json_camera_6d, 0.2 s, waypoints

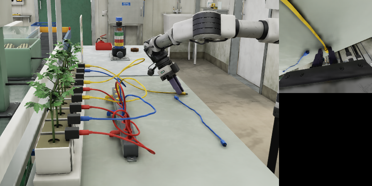R 173 -10 1479, 51 86 2, 39 -26 88, 19. Base. Camera 432, 2 -96 -29
{"arm": {"position": [0.173, -0.010, 1.479], "rotation": [-0.763, 0.445, 0.468, 0.393, -0.256, 0.883], "gripper": 0.019}, "base": [0.000, 0.000, 0.000]}

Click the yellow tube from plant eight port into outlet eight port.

{"arm": {"position": [0.170, -0.007, 1.480], "rotation": [-0.758, 0.448, 0.474, 0.401, -0.255, 0.880], "gripper": 0.019}, "base": [0.000, 0.000, 0.000]}
